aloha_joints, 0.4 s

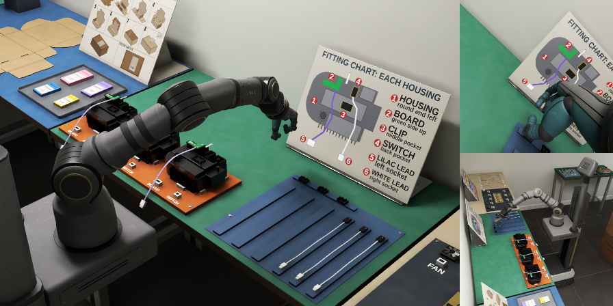R joints 40 55 51 77 -57 33 27, 648 -48 125, -1 6 -100, 100 -3 -1, 9, tips 14 23 89, 15 53 89, 5 36 61. Torso joints 551. Base. Camera -518 -1065 1079, 58 61 -55, 72 -69 -1
[0.698, 0.960, 0.898, 1.346, -0.991, 0.575, 0.469, 0.11, 0.014, 0.023, 0.089, 0.015, 0.053, 0.089, 0.005, 0.036, 0.061, 0.551, 0.000, 0.000, 0.000]

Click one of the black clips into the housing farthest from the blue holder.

[0.739, 1.165, 0.848, 1.186, -1.003, 0.509, 0.239, 0.17, 0.014, 0.021, 0.090, 0.014, 0.057, 0.091, 0.005, 0.036, 0.061, 0.551, 0.000, 0.000, 0.000]
